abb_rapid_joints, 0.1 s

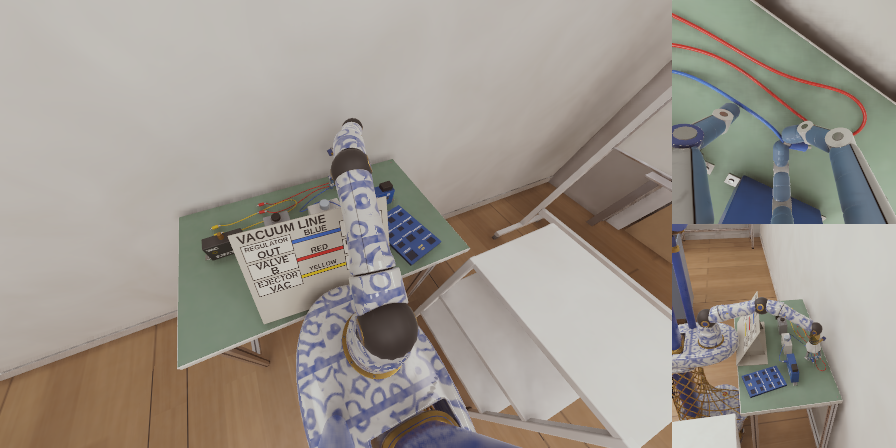R joints 9 66 -25 49 28 69 59, 664 -183 31, 2 6 -100, 2 -100 -6, 39, tips 0 -63 147, 10 1 138, -9 1 137. Torso joints 583. Base. Head -22 54. Camera 8 124 718, 55 -22 -81, -37 -93 0
MoveAbsJ [8.7,66.2,-24.7,49.0,28.3,69.4,58.8], vmax, fine, tool0;
g_MoveTo 38.7;
Set_thumb [0.0,-63.2,146.9];
Set_index [9.6,0.8,138.0];
Set_middle [-9.0,1.3,137.4];
Set_torso [583.2];
Set_base [0.0,0.0,0.0];
Set_head [-22.0,53.9];

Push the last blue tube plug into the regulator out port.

MoveAbsJ [8.1,64.9,-24.6,49.7,27.8,70.1,57.9], vmax, fine, tool0;
g_MoveTo 23.2;
Set_thumb [0.0,-63.5,146.9];
Set_index [0.3,0.2,132.7];
Set_middle [0.1,0.4,132.6];
Set_base [-0.1,0.0,0.0];
